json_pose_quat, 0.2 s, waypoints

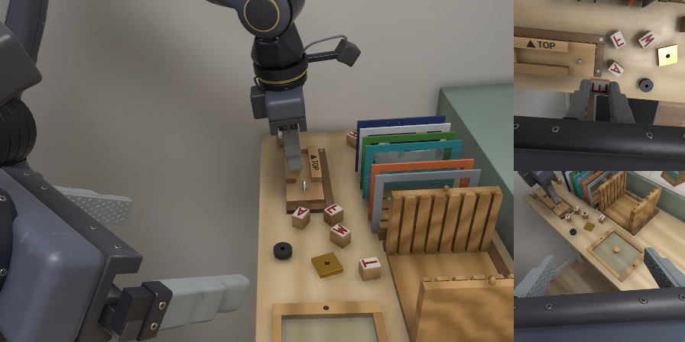R 377 -138 269, 53 58 -62, 72 -69 -4, 110. L 487 207 107, 8 2 -100, -4 -100 -2, 23. Camera 451 -374 488, -3 82 -57, 100 -2 -8
{"right": {"position": [0.377, -0.138, 0.269], "rotation": [0.186, -0.830, -0.346, -0.395], "gripper": 0.110}, "left": {"position": [0.487, 0.207, 0.107], "rotation": [0.011, -0.999, 0.020, -0.042], "gripper": 0.023}}

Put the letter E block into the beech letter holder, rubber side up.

{"right": {"position": [0.376, -0.139, 0.269], "rotation": [0.186, -0.830, -0.347, -0.396]}, "left": {"position": [0.492, 0.234, 0.109], "rotation": [0.031, -0.987, -0.150, -0.050], "gripper": 0.000}}
